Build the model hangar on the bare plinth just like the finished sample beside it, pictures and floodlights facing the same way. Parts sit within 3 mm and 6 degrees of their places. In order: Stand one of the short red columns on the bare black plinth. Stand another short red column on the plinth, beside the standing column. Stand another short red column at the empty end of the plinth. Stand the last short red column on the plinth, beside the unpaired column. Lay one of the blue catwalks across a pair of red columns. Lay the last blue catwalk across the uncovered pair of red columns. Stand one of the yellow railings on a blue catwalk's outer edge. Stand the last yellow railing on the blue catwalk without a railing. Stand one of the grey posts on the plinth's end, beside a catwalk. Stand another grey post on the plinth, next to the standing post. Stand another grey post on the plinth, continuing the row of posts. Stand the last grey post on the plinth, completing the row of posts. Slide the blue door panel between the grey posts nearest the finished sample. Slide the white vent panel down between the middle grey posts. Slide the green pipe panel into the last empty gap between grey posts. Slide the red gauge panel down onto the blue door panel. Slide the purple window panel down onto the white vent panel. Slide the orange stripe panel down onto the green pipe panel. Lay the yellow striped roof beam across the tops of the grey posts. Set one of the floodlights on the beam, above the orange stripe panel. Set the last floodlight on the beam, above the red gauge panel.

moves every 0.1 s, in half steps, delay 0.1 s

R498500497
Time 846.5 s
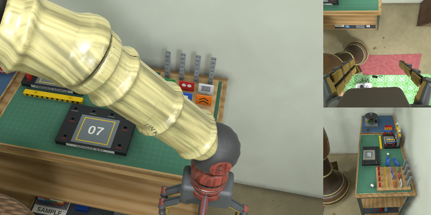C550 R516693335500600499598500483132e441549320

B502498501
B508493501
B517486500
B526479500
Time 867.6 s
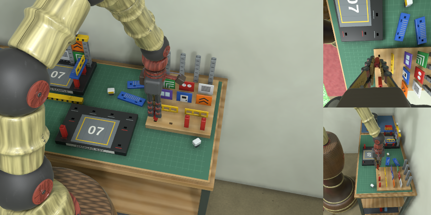C550 R489745457501600500520500598015e457589400

R386498506
R385498504
R385496504
R386498506
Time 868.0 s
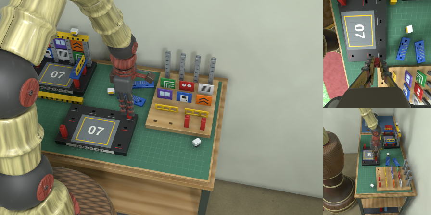C550 R466744459501600500520500598015e445587401

R388498505
R388500505
R387500503
R388500505
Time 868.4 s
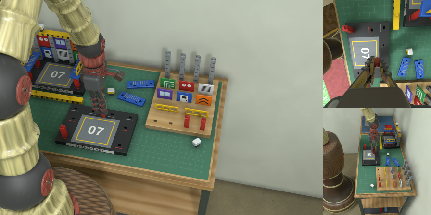C550 R443744461501600500520500598015e433585401

R398498505
R414500504
R443506502
R468512499
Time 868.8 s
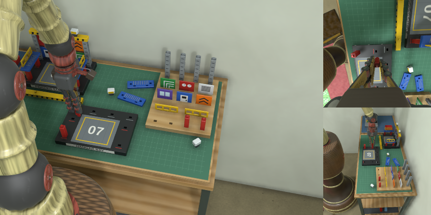C550 R422744462501600500520500598015e422585402

R489514498
R496512498
R499506498500502500500
hold
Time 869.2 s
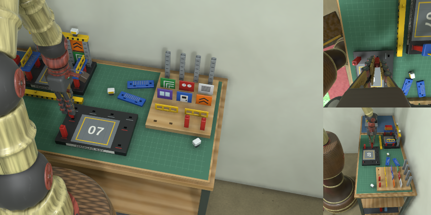C550 R418747462500600500520500598015e420587404

R502498499
hold
hold
hold
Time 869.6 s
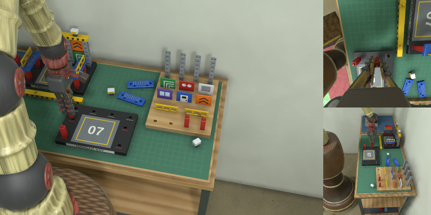C550 R418747462500600500521500598015e420587404

hold
R502498496
hold
hold
R503500498
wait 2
R501504497
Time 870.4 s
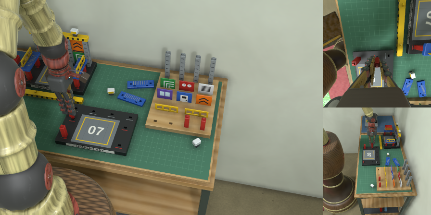C550 R418747462500600500521500598015e420587404

R499510496
R499514496
R501514497
R501516497
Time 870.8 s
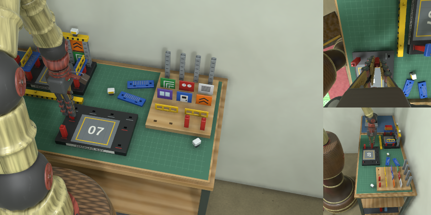C550 R418749462500600500521500598015e420588405

R501514497
R501508497
hold
R502502496
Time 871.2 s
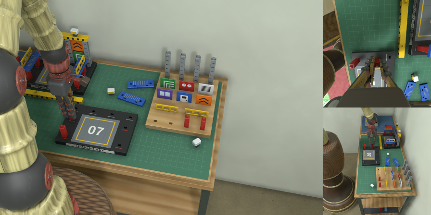C550 R418752462500600499521501598015e420590407

hold
hold
R502502496500500500512
hold
hold
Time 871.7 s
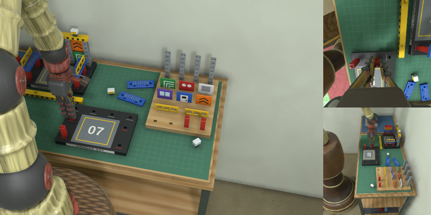C550 R418752462500600499521501598015e420590407

hold
hold
hold
hold
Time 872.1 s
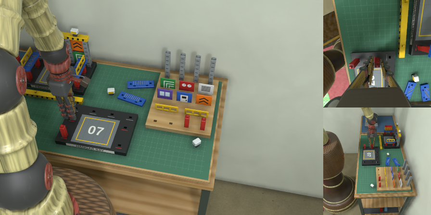C550 R418752462500600499521501598026e420590407

R501498497
hold
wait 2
R501482497
R501462497
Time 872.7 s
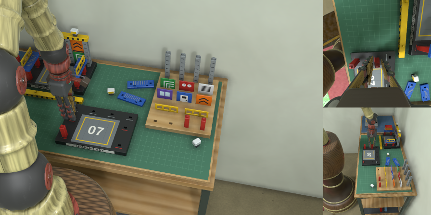C550 R418752462500600499521501598027e420590407

R502448499
R505444497
R527444497
R552450495500500500503
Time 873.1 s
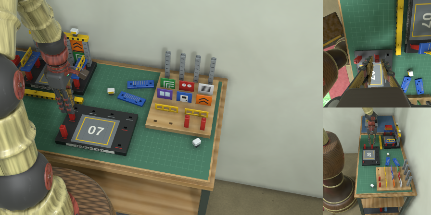C550 R419742462500600500521500598027e420585402

R583468491
R603488489
R612500488
R613502490
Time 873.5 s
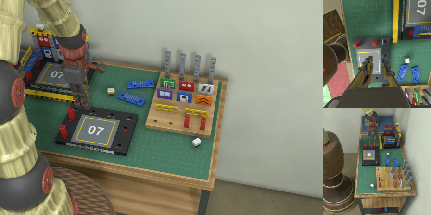C550 R436736461499600500521500598027e428580396

R612502488
R613502485
R613502485
R614502487
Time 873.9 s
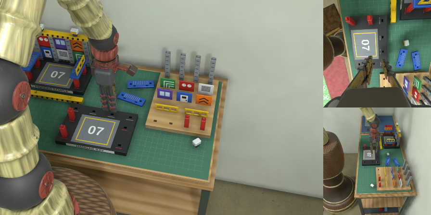C550 R458737459499600500521500598030e439581396

R613502490
R613502490
R612502488
R612502488
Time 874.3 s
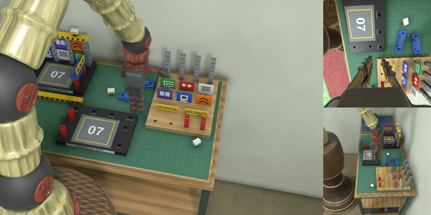C550 R481737457499600500521500598030e450583396

R612502488
R612502488
R610502489
R602502490
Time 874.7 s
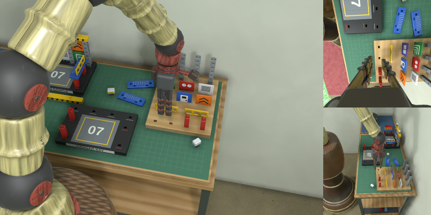C550 R504737454499600500521500598030e461587395

R579508493
R553514493
R526516495
R508512497
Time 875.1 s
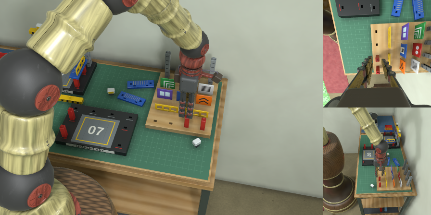C550 R519739453499600500521501598030e471591396

hold
hold
hold
hold
hold
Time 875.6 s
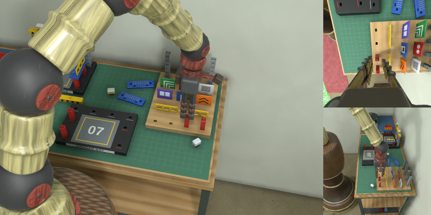C550 R519741453500600500521500598030e472592396

hold
R494498499
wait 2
R498500497
hold
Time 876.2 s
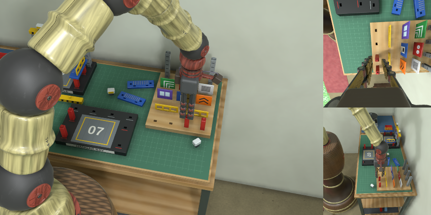C550 R519740453500600500521500598030e471592396

hold
R498510497
R498524497
R498540497
